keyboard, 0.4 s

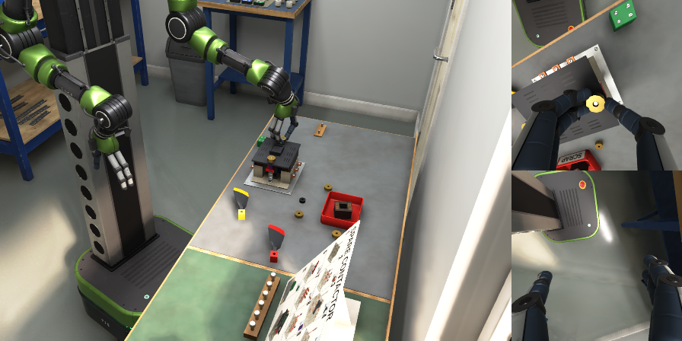R -408 844 1146, 2 100 -4, 77 -4 -64, 126, tips 0 -75 146, 12 74 147, -12 74 147. L 110 872 1409, -6 100 -3, 77 7 64, 16, tips 0 18 144, 12 -16 146, -12 -15 146. Base. Camera 1732, 1 58 81, 100 -2 0

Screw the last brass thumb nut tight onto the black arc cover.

L> r1 s2 e34 x15 thumb 0 7 3 index 0 -5 2 middle 0 -5 2
